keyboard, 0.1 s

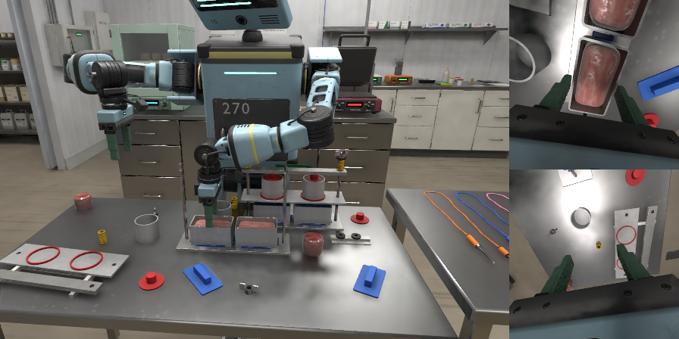R -374 280 895, 0 100 0, -7 0 -100, 69. L -131 494 904, 0 100 0, -7 0 -100, 69. Base. Camera 587, 0 35 94, 100 0 0

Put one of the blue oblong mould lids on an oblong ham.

L> r3
